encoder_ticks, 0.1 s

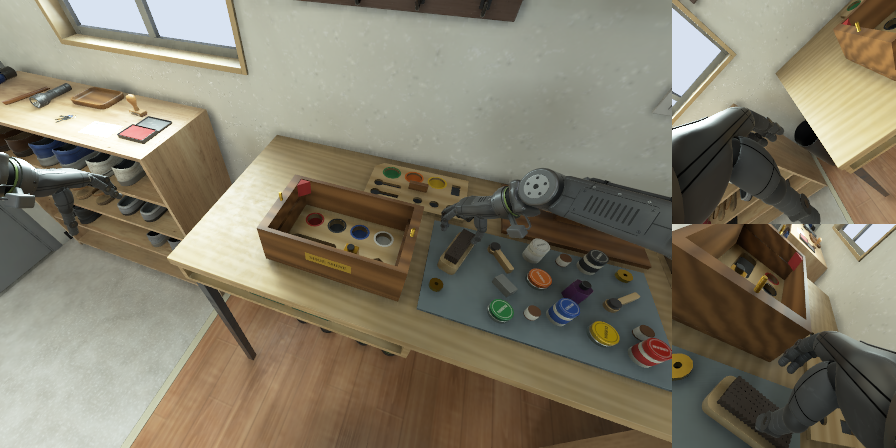R joints 82 52 -105 77 118 -38 -46, 583 -256 973, -1 1 -100, 59 81 0, 57, tips 13 5 105, 20 74 105, 5 74 105, -9 33 55, -18 32 50. L joints 119 87 -126 93 99 -47 -13, 500 479 1091, 0 0 -100, -97 26 0, 81, tips 13 10 103, 18 -89 104, 3 -90 105, -11 -90 102, -24 -88 86. Torso joints 834. Base. Head 3 49. Camera 132 5 1502, 66 3 -75, 5 -100 0
2984,2639,851,2925,3392,1616,1527,57,13,5,105,20,74,105,5,74,105,-9,33,55,-18,32,50,3406,3032,618,3102,3176,1513,1901,81,13,10,103,18,-89,104,3,-90,105,-11,-90,102,-24,-88,86,834,0,0,2048,2081,2602

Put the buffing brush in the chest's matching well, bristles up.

2920,2624,870,2860,3425,1638,1455,57,13,5,105,20,75,105,5,75,105,-9,33,55,-18,32,49,3407,3033,619,3102,3176,1511,1902,81,13,10,103,18,-89,104,3,-90,105,-11,-90,102,-24,-88,86,833,0,0,2048,2082,2602
